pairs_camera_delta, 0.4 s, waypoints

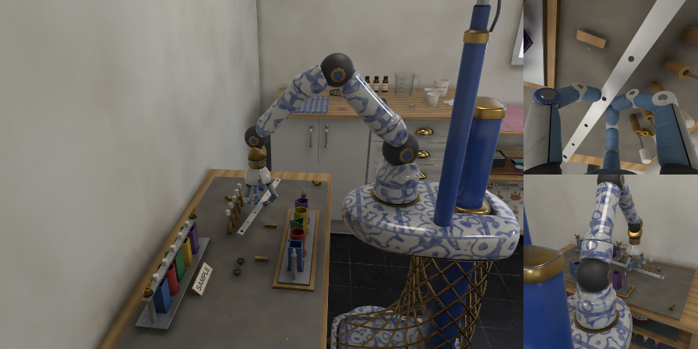R -10 104 1435, 3 89 45, -93 -13 33, 12, tips 0 -23 134, 7 7 127, -7 7 126. Base. Camera 1681, -4 -89 -45

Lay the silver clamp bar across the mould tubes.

position x=+37 y=-31 z=-80 rotation rx=-1.3 ry=-2.7 rz=-3.1 grip=-12 thumb thumb_x=+0 thumb_y=+12 thumb_z=-8 index index_x=-4 index_y=-5 index_z=-3 middle middle_x=+4 middle_y=-5 middle_z=-3
